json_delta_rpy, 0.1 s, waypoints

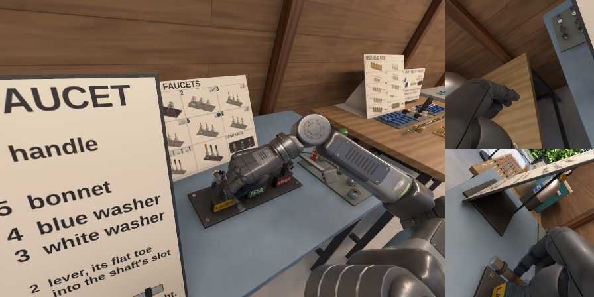R 310 -328 95, 29 22 -93, 21 93 29, 0, tips 16 37 124, 16 59 125, 7 45 63, -10 43 56, -22 42 51. L 340 268 237, 0 0 -100, -100 0 0, 96, tips 15 12 123, 21 -106 124, 4 -106 125, -13 -107 122, -28 -104 102. Base. Head -45 29. Camera 127 -64 441, 55 -61 -57, -69 -71 10

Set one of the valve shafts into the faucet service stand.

{"right": {"position": {"x": 7.1, "y": -1.3, "z": 0.0}, "thumb": {"thumb_x": 0.9, "thumb_y": -1.1, "thumb_z": 0.0}, "index": {"index_x": 1.0, "index_y": 0.1, "index_z": 0.1}, "ring": {"ring_x": 0.6, "ring_y": -1.3, "ring_z": 0.4}, "little": {"little_x": 0.8, "little_y": -0.9, "little_z": 0.7}}, "left": {"position": {"x": 0.4, "y": 0.0, "z": 0.7}, "rotation": {"roll": 0.1, "pitch": 0.2, "yaw": -0.1}}, "base": {"forward": 0.4, "left": -0.7, "turn_left": 0.0}, "head": {"pan": 0.1, "tilt": 0.0}}
